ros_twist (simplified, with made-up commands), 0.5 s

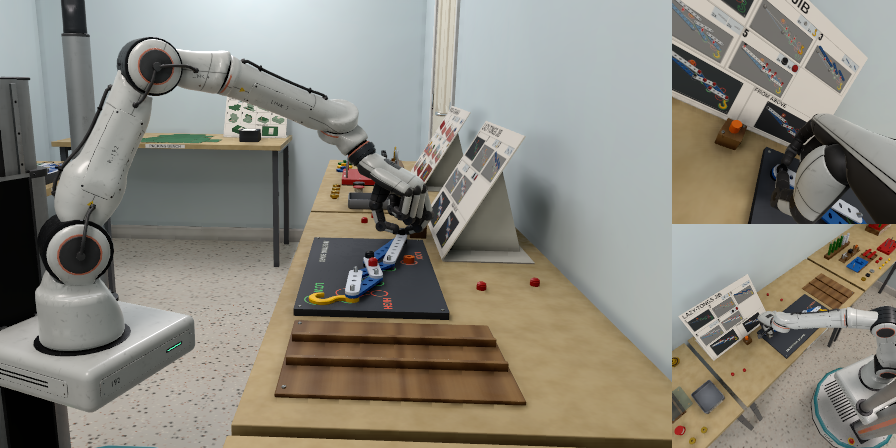R 529 485 23, 5 2 -100, 99 12 5, 2, tips 24 50 154, 26 82 156, 9 64 89, -15 61 79, -31 59 72. Base. Camera 937 -797 372, -40 89 -24, 91 41 1

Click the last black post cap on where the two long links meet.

twist: {linear: {x: -0.001, y: 0.000, z: -0.007}, angular: {x: 0.00, y: 0.00, z: 0.00}}
gripper: {position: 0.000}
thumb: {thumb_x: 0.000, thumb_y: 0.000, thumb_z: 0.000}
index: {index_x: 0.000, index_y: 0.000, index_z: 0.000}
middle: {middle_x: 0.000, middle_y: 0.000, middle_z: 0.000}
ring: {ring_x: 0.000, ring_y: 0.000, ring_z: 0.000}
little: {little_x: 0.000, little_y: 0.000, little_z: 0.000}
cmd_vel: {linear: {x: 0.000, y: 0.000}, angular: {z: 0.000}}
